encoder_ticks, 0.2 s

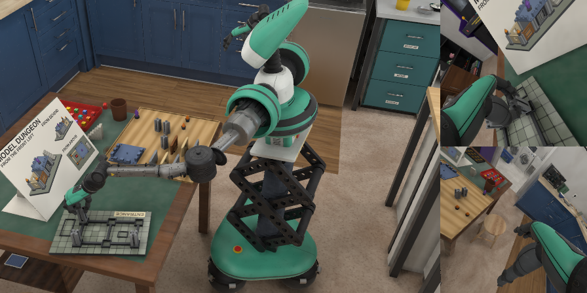R joints 7 59 49 139 85 -108 19, 335 -341 315, 1 0 -100, 98 20 1, 96, tips 15 -12 123, 21 106 124, 4 106 125, -13 107 122, -28 104 102. L joints 52 81 -51 66 80 -45 11, 513 662 86, -2 0 -100, -91 -42 1, 19, tips 15 -31 124, 24 -64 125, 7 -65 125, -10 -43 56, -22 -42 51. Torso joints 218. Base. Camera -339 1459 1255, 30 -72 -62, -91 -41 4
2132,2721,2603,3633,3012,817,2261,96,15,-12,123,21,106,124,4,106,125,-13,107,122,-28,104,102,2642,2970,1469,2798,2955,1536,2175,19,15,-31,124,24,-64,125,7,-65,125,-10,-43,56,-22,-42,51,218,0,0,2048

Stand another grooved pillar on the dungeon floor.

2132,2721,2604,3634,3012,817,2261,96,15,-12,123,21,106,124,4,106,125,-13,107,122,-28,104,102,2636,2977,1466,2812,2943,1550,2203,4,18,-46,119,23,-56,123,6,-58,123,-10,-43,56,-22,-42,51,218,0,0,2048
